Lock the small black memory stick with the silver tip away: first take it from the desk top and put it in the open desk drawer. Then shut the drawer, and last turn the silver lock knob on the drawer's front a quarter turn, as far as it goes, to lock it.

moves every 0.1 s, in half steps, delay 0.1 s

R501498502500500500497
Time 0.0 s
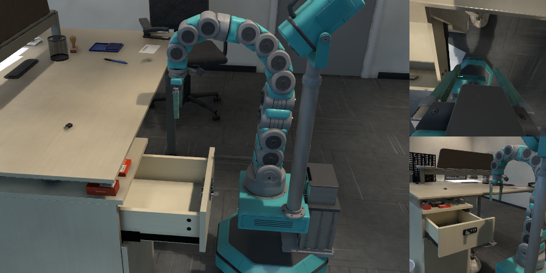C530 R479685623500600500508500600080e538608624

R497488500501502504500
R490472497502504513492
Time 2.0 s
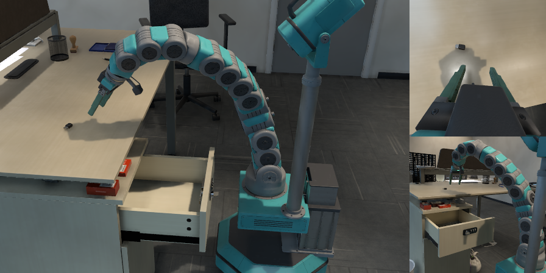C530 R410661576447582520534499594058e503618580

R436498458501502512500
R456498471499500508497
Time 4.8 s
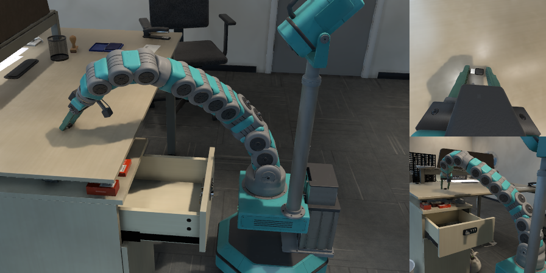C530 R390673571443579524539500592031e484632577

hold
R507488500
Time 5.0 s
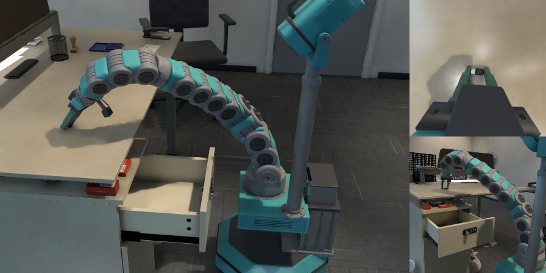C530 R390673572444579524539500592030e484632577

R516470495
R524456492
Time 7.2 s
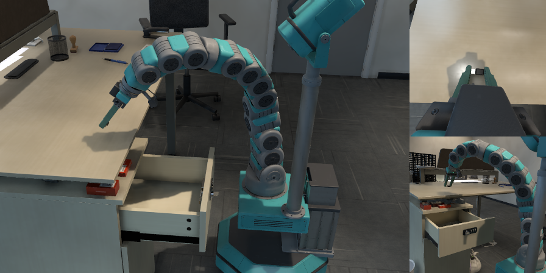C530 R430663555441581505507499600030e527612576

R604496459500472493500e577478522
R604502459500472493500
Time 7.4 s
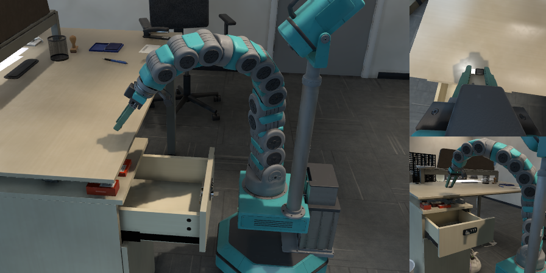C530 R441662550442582498496499600030e536610579

R605514460502470493500
R593534464502468493500
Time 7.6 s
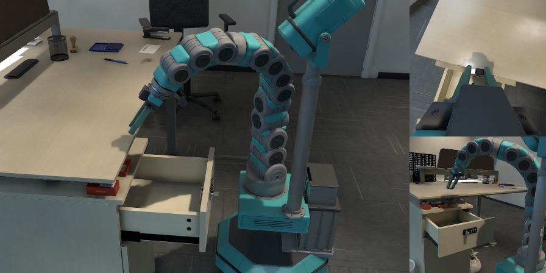C530 R453664546444582493484498599030e545609581

R574564469500468493500
R549586478500472493500
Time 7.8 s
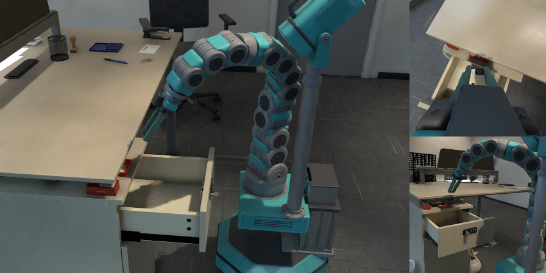C530 R461671542447584486472499596030e550610584

R520600487501476494500
R502606496499480496500
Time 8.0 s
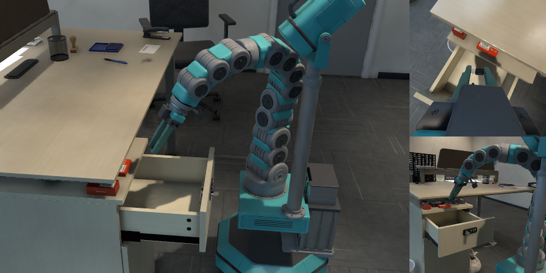C530 R464679541450585483465499594030e551611585

R494608499499484496500
R491606502500486497500
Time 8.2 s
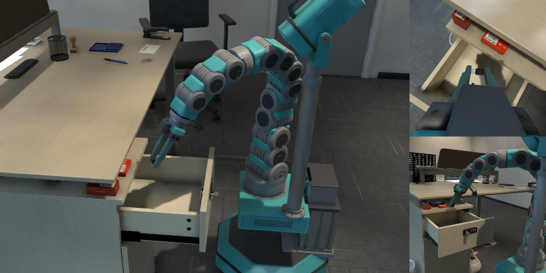C530 R463695540453586478458500591030e545615587

R488606501500488500500
R490606503500492500500
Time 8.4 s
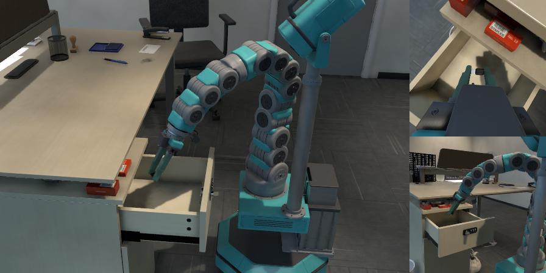C530 R462707540455586476453500588030e540619587

R488604501
R490594503
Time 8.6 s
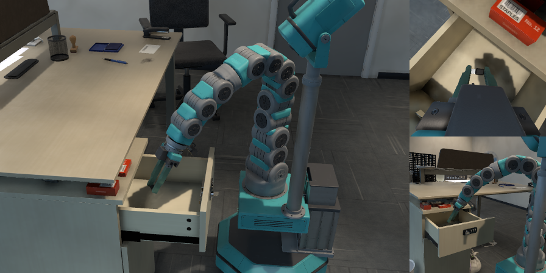C530 R461719540455586476452500588030e535623584

R492576503498500501500
R495554504
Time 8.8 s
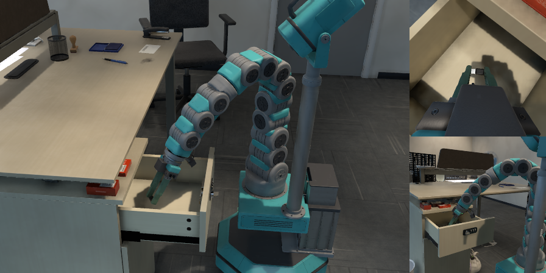C530 R460728540455586475452500588030e531627582

R497532502500500500513
R498516501
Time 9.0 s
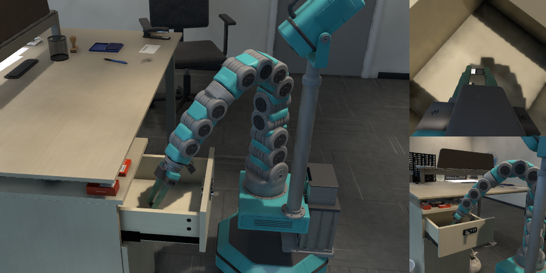C530 R460731540455586475452500587030e530628581

hold
hold
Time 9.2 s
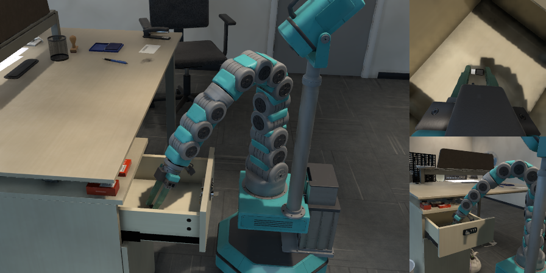C530 R460733540455586475452500587042e528629580

hold
hold
R503474500
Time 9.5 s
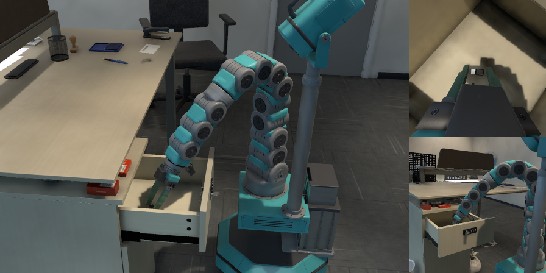C530 R460733540455586475452500587043e528629580

R506446501
R506422501
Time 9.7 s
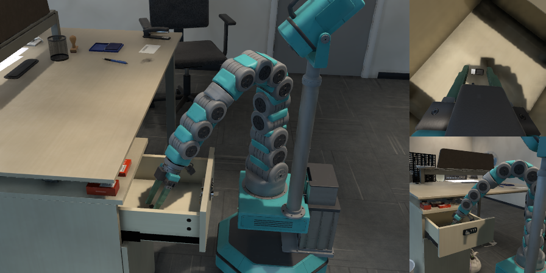C530 R460731540455586476452500588043e529628581

R507406500
R516398498500500497500
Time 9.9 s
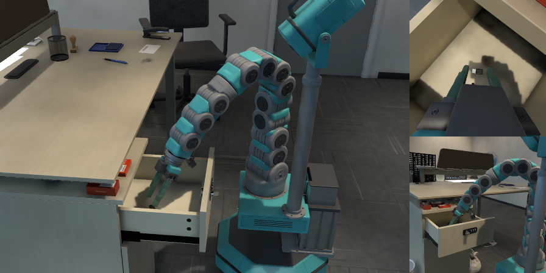C530 R461720540455586475452500587043e535622585

R528402494502502496495
R549418485506502491500
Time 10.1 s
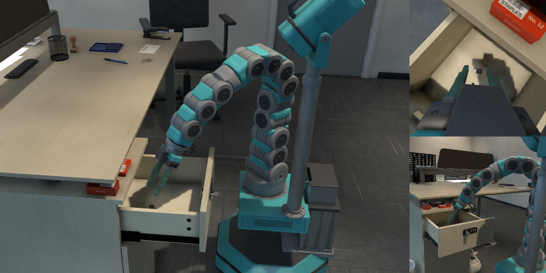C530 R463708540456586476452500588043e541618587

R572436479508502484489
R588456474510504480500
